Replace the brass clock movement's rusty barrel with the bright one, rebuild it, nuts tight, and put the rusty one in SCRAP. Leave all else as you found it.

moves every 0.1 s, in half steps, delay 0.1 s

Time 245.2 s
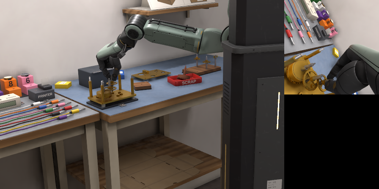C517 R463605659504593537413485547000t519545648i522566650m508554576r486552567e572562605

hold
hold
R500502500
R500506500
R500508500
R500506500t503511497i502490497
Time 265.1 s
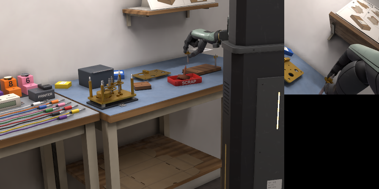C517 R544602752451577542441436549004t519539648i522569650m508554577r486551568e583557636

R421484423
R421484423499496502500
R422480421
R421474423502496501500
R423470424
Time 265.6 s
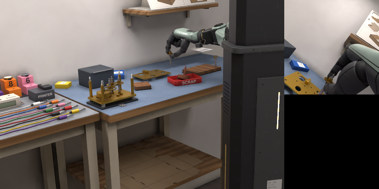C517 R522597730450577541441436548004t519538648i522569650m508555576r486551567e577562613

R424464426
R427458430499498502500
R428452431
R429444434
R433438436501496503500
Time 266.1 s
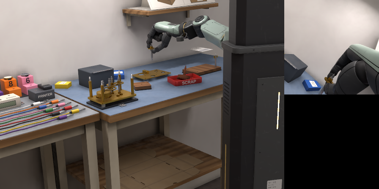C517 R502586710450577540440436548004t519538648i522569650m508555576r486551567e579562596

R435432439
R436428442
R438426443
R440430440
R444446431
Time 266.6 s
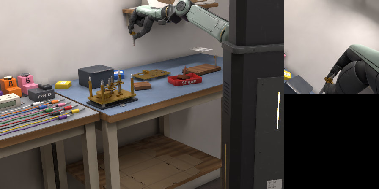C517 R484566693449576540440435546004t519538648i522569650m508555576r486551567e584562593

R449466422
R458496418
R470524417
R481544421
R493556430
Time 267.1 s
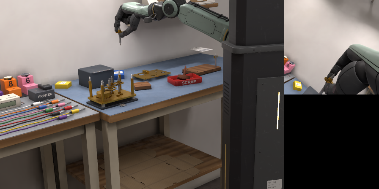C517 R472564671449576540440435546004t519538648i522569650m508555576r486551567e592561593

R500564438
R501568444
R503568449
R506556460498498499500t503514496i502487495
R505540473
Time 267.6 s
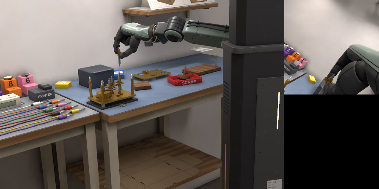C517 R472582655448576540440435546004t519538648i522569650m508555576r486551567e603559594

R504524484
hold
hold
hold
R496520503503500499500
